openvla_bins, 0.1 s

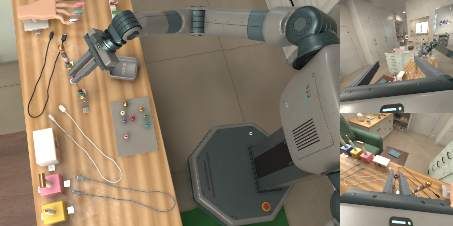R -314 -122 1148, -72 53 45, -48 -84 24, 17. L -97 315 766, -70 -67 23, 71 -64 28, 128. Base. Camera 2115, 9 -31 -95

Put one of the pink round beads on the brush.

128 129 132 128 128 128 0 128 128 128 128 128 128 255 128 128 128
